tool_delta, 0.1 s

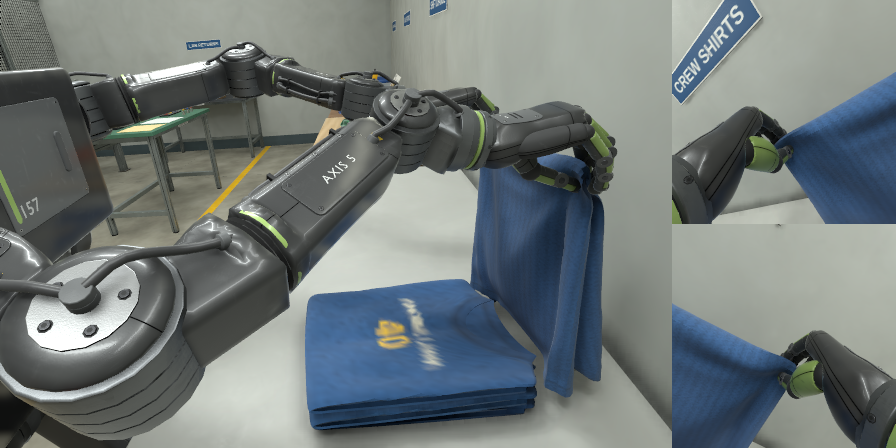R 261 158 424, 65 75 12, 76 -65 0, 3, tips 12 43 122, 22 61 126, 3 61 127, -13 52 122, -27 53 109. L 245 164 656, 65 76 -1, -76 64 -12, 0, tips 19 -44 122, 20 -62 126, 3 -57 125, -12 -53 121, -27 -54 109. Base. Camera 503, -3 41 91, 100 8 0

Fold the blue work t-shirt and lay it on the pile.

R499485493500500500497t507526487i498479491m502486494r500499500l500500500 L500516493500500500499t501476487i500522491m501508496r500500500l500500500 B500500500
